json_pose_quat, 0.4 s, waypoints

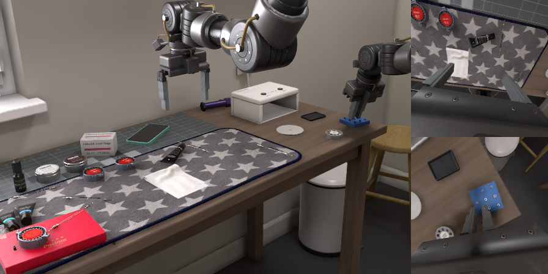R 491 -341 39, 33 -9 -94, -27 -96 0, 13. L 594 218 183, 0 0 -100, 0 -100 0, 110. Camera -391 874 546, 75 -55 -37, -60 -80 -4
{"right": {"position": [0.491, -0.341, 0.039], "rotation": [0.024, 0.976, -0.134, 0.171], "gripper": 0.013}, "left": {"position": [0.594, 0.218, 0.183], "rotation": [0.000, 1.000, 0.000, 0.000], "gripper": 0.110}}

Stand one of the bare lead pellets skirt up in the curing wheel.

{"right": {"position": [0.491, -0.340, 0.028]}, "left": {"position": [0.595, 0.218, 0.182]}}
